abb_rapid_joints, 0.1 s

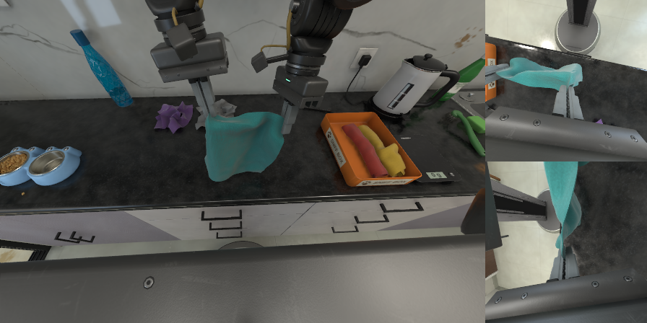R joints 131 22 -108 115 -64 47 81, 401 -121 243, -24 9 -97, 94 28 -21, 2. L joints 146 12 -119 110 -41 52 17, 403 50 300, -14 -13 -98, 3 99 -14, 2. Torso joints 688. Base. Head -3 56. Camera 121 -4 521, 56 -3 -83, -5 -100 0
T_ROB_R: MoveAbsJ [130.6,22.2,-108.2,114.6,-64.0,46.7,81.3], vmax, fine, tool0;
T_ROB_R: g_MoveTo 1.9;
T_ROB_L: MoveAbsJ [145.9,11.8,-119.0,109.9,-41.1,52.1,17.0], vmax, fine, tool0;
T_ROB_L: g_MoveTo 2.4;
Set_torso [687.6];
Set_base [0.0,0.0,0.0];
Set_head [-3.1,56.1];

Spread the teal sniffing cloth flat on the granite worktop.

T_ROB_R: MoveAbsJ [132.5,21.4,-106.6,116.2,-65.4,49.9,89.0], vmax, fine, tool0;
T_ROB_R: g_MoveTo 0.0;
T_ROB_L: MoveAbsJ [145.1,14.1,-117.3,112.5,-40.2,53.4,20.0], vmax, fine, tool0;
T_ROB_L: g_MoveTo 0.0;
